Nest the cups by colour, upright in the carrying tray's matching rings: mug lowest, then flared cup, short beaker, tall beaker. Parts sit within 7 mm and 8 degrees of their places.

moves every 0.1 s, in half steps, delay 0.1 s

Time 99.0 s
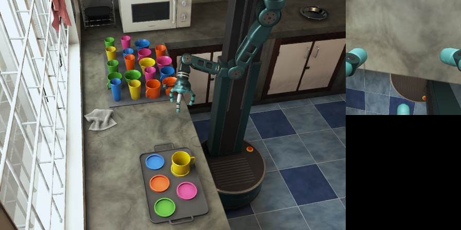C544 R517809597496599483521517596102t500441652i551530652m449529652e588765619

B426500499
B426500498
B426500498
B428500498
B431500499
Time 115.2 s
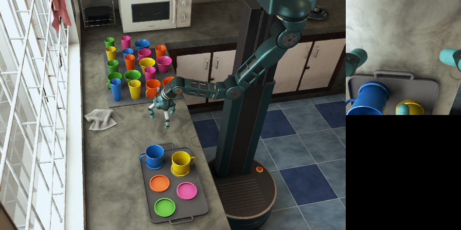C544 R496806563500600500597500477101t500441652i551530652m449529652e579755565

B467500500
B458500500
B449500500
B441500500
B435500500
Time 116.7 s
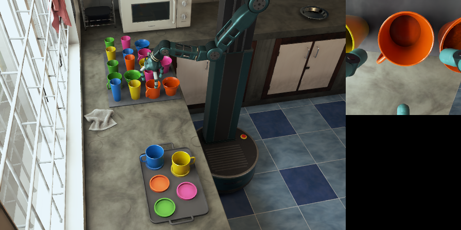C544 R479806643500600500597500477101t500441652i551530652m449529652e561755644

B488500500
hold
hold
hold
hold
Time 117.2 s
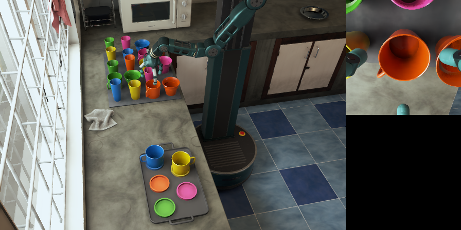C544 R477806648500600500597500477101t500441652i551529652m449529652e560755650

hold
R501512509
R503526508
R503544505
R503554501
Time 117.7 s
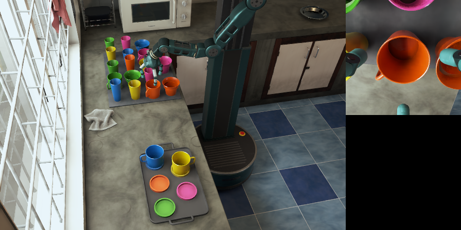C544 R478808649500600500597500477101t500441652i551530652m449529652e560756650

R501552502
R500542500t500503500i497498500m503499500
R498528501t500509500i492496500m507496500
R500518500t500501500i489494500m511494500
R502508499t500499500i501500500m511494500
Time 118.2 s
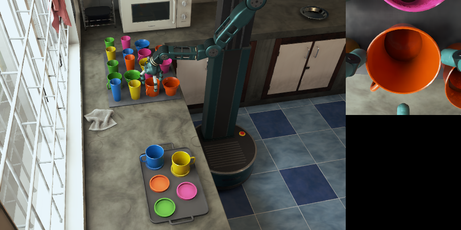C544 R478820650500600500597500477096t500444652i550529652m453527652e560756650

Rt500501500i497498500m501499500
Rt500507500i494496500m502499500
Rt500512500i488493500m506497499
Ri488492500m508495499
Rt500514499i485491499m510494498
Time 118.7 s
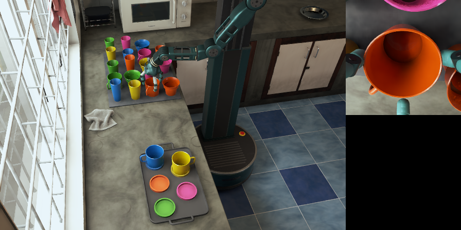C544 R478820650500600500597500477088t500444653i548528652m461522652e560756650

R502500499
R500492500t500513499i486491498
R500478500i485491498m501499500
R498454501
R498432501500502500500
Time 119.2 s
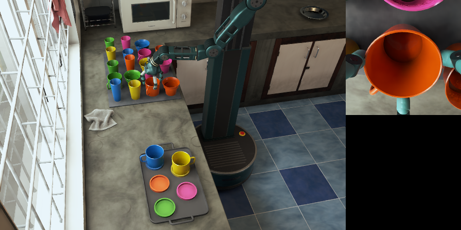C544 R478818650500600500597500477081t500444652i548528652m469518651e561756650

R495408496500506500500
R490390485500510500500
R479382464500524500500
R466382441499538498500i486490498
R459388419499550498500i486490498
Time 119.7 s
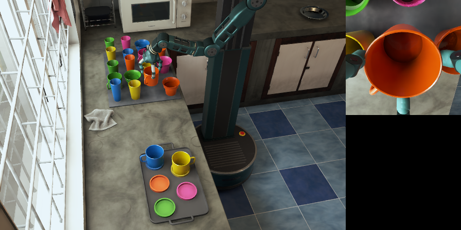C544 R476795647500600500595500469081t500444652i548528652m469518651e557753648

R460396407499554498500i486490498
R466402398500554500500i486490498
R472404396500550500500i486490498
R480416401500544500500i486490498
R486434411500538500500i486490498
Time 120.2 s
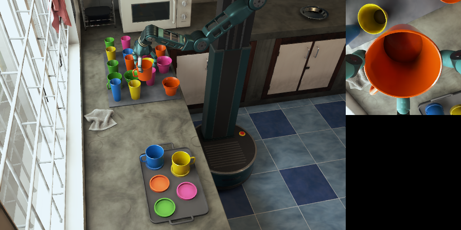C544 R466766620500600499569499427081t500444652i548528652m469518651e536726627

R493462435499528498500i486490498
R495484460499516498500i486490498
R498498482500508500500i486490498
Ri486490498
R500500500498500501500i486489499
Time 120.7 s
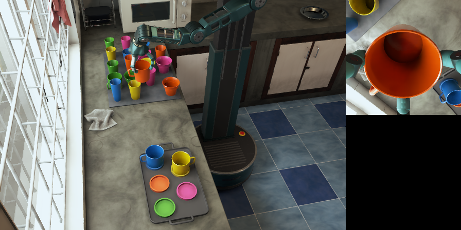C544 R464759608500600499554499416081t500444652i548528652m469518651e533714620

Ri486489499
Ri486489498
Ri486489498
Ri486489498 B504500500
Ri486489498 B512500500
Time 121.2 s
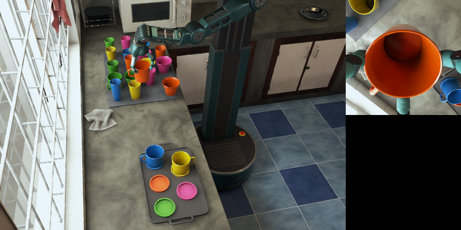C544 R464759608500600498554499416081t500444652i548528652m469518651e533715620

Ri486489498 B522500501
Ri486489498 B530500501
Ri486489498 B538500502
Ri486489498 B546500502
Ri486489498 B553500502
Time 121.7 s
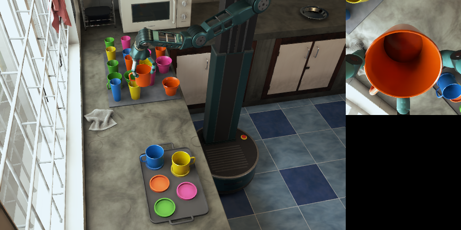C544 R467759597500600498555499416081t500444652i548528652m469518651e536715609

Ri486489498 B559500502
Ri486489498 B563500502
Ri486489498 B568500502
Ri487489498 B571500503
Ri487488498 B573500503
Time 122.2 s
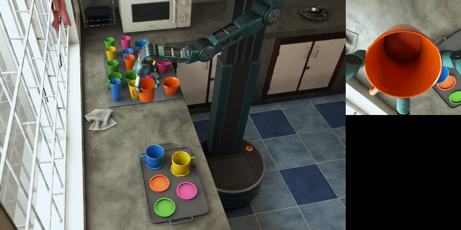C544 R474759566500600498555499417081t500444652i548528652m469518651e543715579

Ri487488498 B574500503
Ri487488499 B575500502
Ri487488499 B574500503
Ri487488498 B571500503
Ri487488498 B567500503
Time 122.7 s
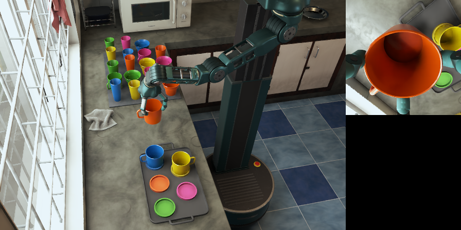C544 R484759523500600499556499417081t500444652i548528652m469518651e553715534

Ri487488498 B563500502
Ri487488498 B557500502
Ri487488498 B551500502
Ri487488498 B544500501
Ri487488498 B536500501
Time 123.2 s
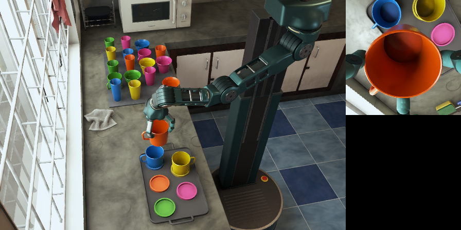C544 R492759493500600499557499418081t500444652i548528652m469518651e561715505

Ri487488498 B528500501
Ri487488499 B520500501
Ri487488499 B511500500
Ri487488498
Ri487487498
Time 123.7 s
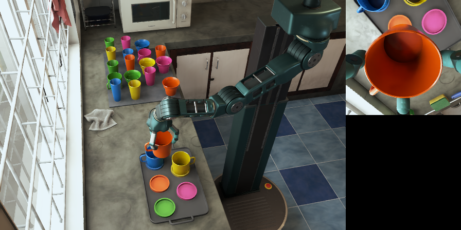C544 R495759481500600499557499418081t500444652i548528652m469518651e563715496

Ri487487498
Ri487487498
Ri487487498
Ri487487498
Ri487487498
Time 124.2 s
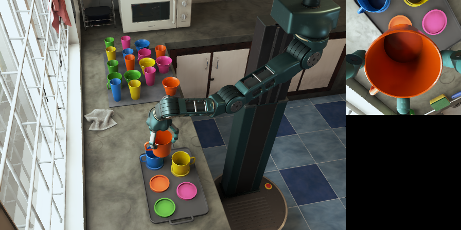C544 R494759482500600498557499418081t500444652i548528652m469518651e563715497

Ri487487498
Ri487487498
Ri487487498
Ri487487498
R502504499i487487498
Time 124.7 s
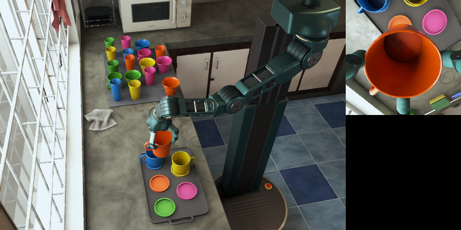C544 R494759482500600498557499418081t500444652i548528652m469518651e563715497

R502514499i487487498e500514500
R500526500i487487498e500528500
R500538500i488487498e500540500
R500544500i488487498e500544500
R500552500i488487498e501546502
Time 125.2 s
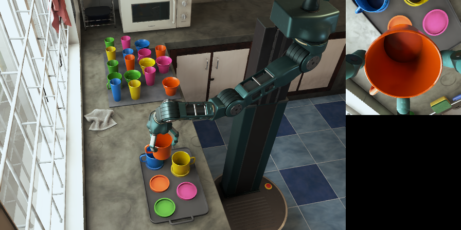C544 R494766482500600498557499418081t500444652i548528652m469518651e563722497

R500552500t499512499i488487499e501546502
R500546500t499512499i488487499e500546500
R501546502t499512499i488487499e500546500
R501542502t499512499i488487498e500544500
R500542500t499512499i488487498e500544500
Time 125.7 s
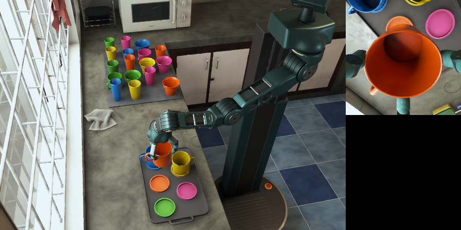C544 R494779482500600498557499418081t500445652i548528652m469518651e563734497

R500542500t499512499i488487498e500544500
R502546499t499512499i488487498e500546500
R502546499t499512499i488487499e500546500
R500546500t499512499i488487499e500546500
R500544500t499512499i488487499e500546500
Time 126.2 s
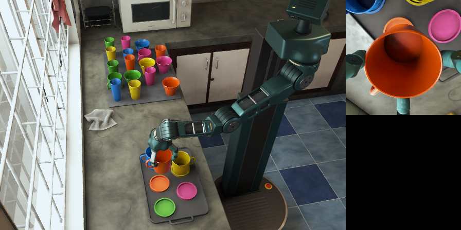C544 R494789482500600498557499418081t500445652i548528652m469518651e563743497

R501546502t499512499i488486498e500546500
R500540500i488486498e500542500
R500540500i488486498e500542500
R500544500t499512499i488486499e500544500
R503546501t499512499i488486499e500546500
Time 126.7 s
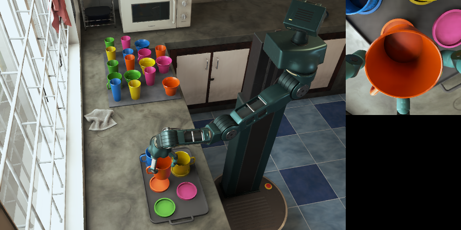C544 R494802482500600498557499418081t500445652i548528652m469518651e563757497

R500542500t499512499i488486499e500544500
R500536500i488486498e500542500
R500532500i488486498e499540498
R500524500i488486498e499532498
R500512500i488486499
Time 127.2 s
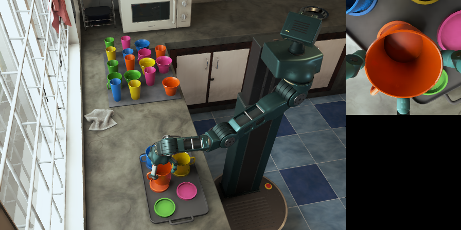C544 R494812482500600499557499418081t500445652i548528652m469518651e563768497

Ri488486499
Ri488486499
Ri488486498
Ri488486498
Ri488486498
R496508500i488486499
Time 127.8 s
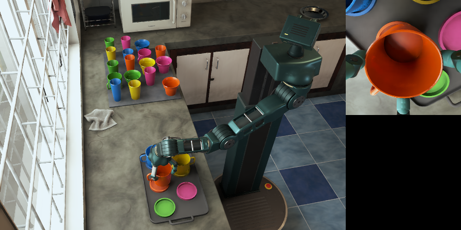C544 R494813482500600498557499418081t500445652i548528652m469518651e563768497

R486520500502502499500i488486499
R483530499i488486499
R488536500i488486498
R496532500501502502500i488486498
R499522498i488486498
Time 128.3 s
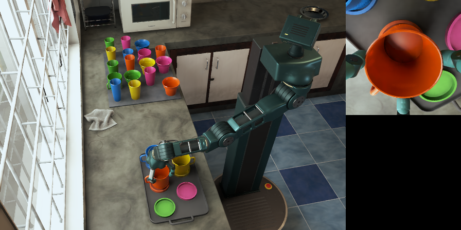C544 R492819482501600499556499417081t500445652i548528652m469518651e561763496

R499510498i488486499
R500504500i488486499
Ri488486499
Ri488486498
Ri488486498
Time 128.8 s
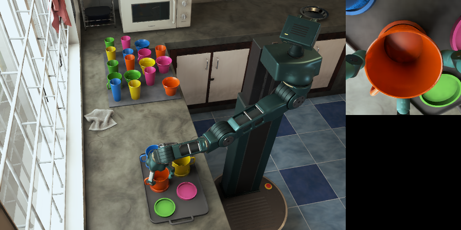C544 R491821482500600500555500417081t500445652i548528652m469518651e561763496

Ri488486499 E510500
Ri488486499 E535500
Ri488486499 E569500
Ri488486499 E598500
Ri488486499 E611500
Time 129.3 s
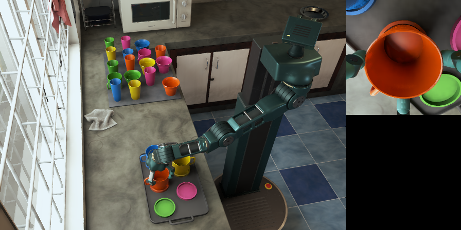C544 R491821482500600500555500417081t500445652i548528652m469518651e561763496

Ri488486499 E603500
Ri488486499 E575500
Ri488486499
Rt499511499i488486499
Rt499511499i488486499
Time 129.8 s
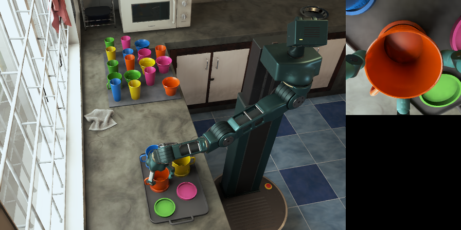C544 R491821482500600500555500417081t500445652i548528652m469518651e561763496

Ri488486499
Ri488486499
Ri488486499
Ri488489499
Rt500505500i495494500
Rt500499500i500500501
R500498500i501500500m499501500
R500496500t500498500i501501500m498501500
R500490500t500498500i501501500m497502500
R500482500t500497500i502501500m496502500
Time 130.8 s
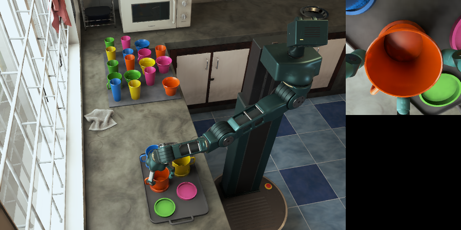C544 R491820482500600500555500417086t500442652i550529652m468519651e561763496

R502464498500498500500t500495500i504503500m490506501
R502440496t500499500i501500500m489506501
R511418480500488500500t500496500i504502500m484509501
R522404457502472502500t500492500i508504500m483510501
R539418426504452502500t500489500i510506500m484509500
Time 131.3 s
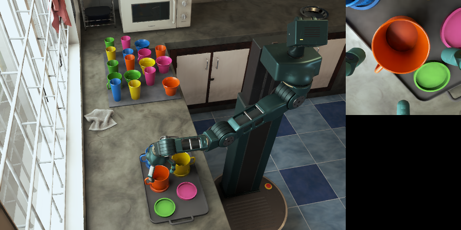C544 R493807479499600499560500420102t500438652i554531652m454527652e561762495

R554446398506436504500t500494500i506504500m490506500
R563474379506428506500t500499500i501501500
R563492371506426508500t500502500i498499500
R557498370504428508500
R556500368502430508500
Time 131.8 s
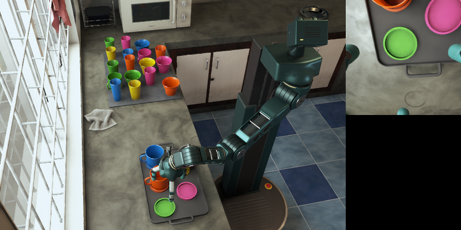C544 R508796448492600502596508473121t500431652i560535653m441534652e574770480

R556500368500434506500
R558500366498438506500
R560500368498442506500
R561500370498444506500
R559500384496450506500
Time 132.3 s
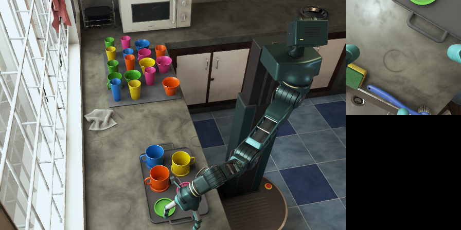C544 R523796414487599497595514527120t500431652i560534653m441534652e585767468

R554500402496458506500
R541500430496470504500
R528498455498480502500
R513500477498490500500
hold
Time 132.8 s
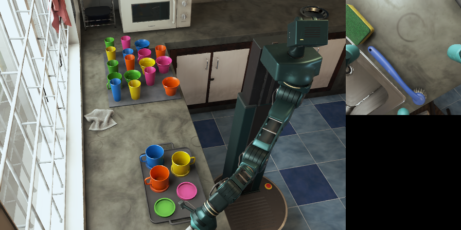C544 R532796397485599492585517550120t500431652i560534653m441534652e590763463

hold
hold
B499500500
B495500500
B487500499
B476500498
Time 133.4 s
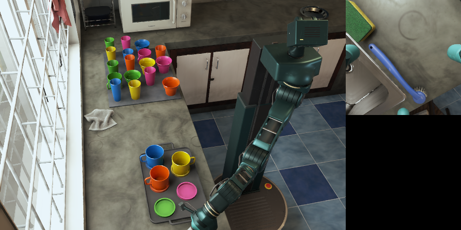C544 R532797397486599491585517550120t500431652i560534653m441534652e589763465

B467500497
B458500497
B451500497
B443500496
B438500495
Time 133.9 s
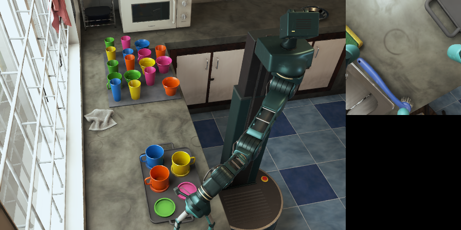C544 R527797415485599491585517549120t500431652i560534653m441534652e585763481

B433500495
B430500495
B427500495
B426501495
B426501495
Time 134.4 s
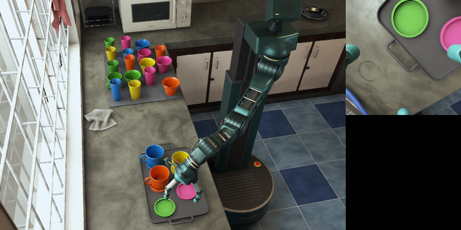C544 R517796450485599491586517548120t500431652i560534653m441534652e576763516

B428500496
B431500498
B436500496
B441500495
B447500496
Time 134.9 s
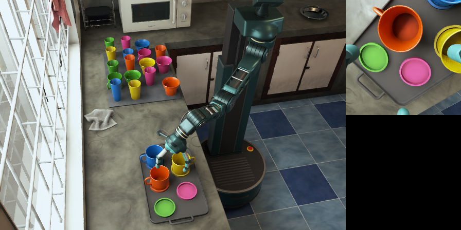C544 R507796488485599491587517547120t500431652i560534653m441534652e567763552

B454500497
B463500497
B472500498
B481500499
B490500499
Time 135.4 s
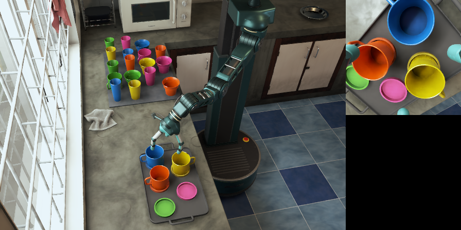C544 R500796512485599491587517546120t500431652i560534653m441534652e561763576

B497500498
B500500493
B501500486
B500500478
R498498504 B500500471
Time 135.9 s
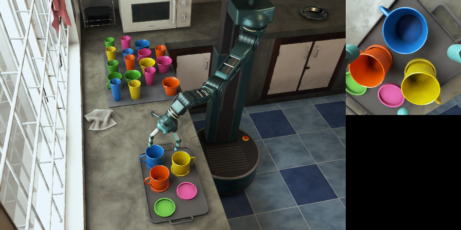C544 R496797515485599492589517543120t500431652i560534653m441534652e558763578

B500500464
R498500502 B500500457
B500500451
B500500445
R498498502 B500500439
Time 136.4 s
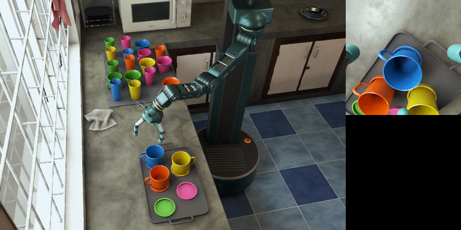C544 R476796533484599495594517530120t500431652i560534653m441534652e545763587

B500500433
B500500429
B500500425
R500500500 B500500421
B500500418
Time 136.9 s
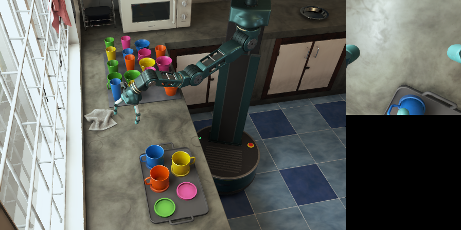C544 R448796570483599499598517506120t500431652i560534653m441534652e528763605

B500500415
B500500414
R501500502 B500500412
B500500411
B500500410
